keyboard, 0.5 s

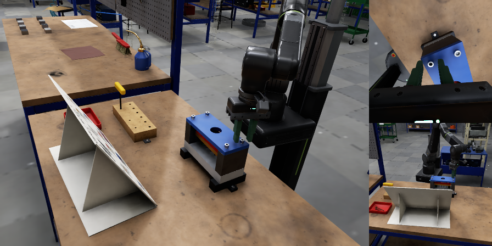R 198 457 707, 0 100 0, -98 0 -19, 30. Base. Camera 624, 3 51 86, 100 -6 0

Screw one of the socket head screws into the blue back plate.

> f2 q63
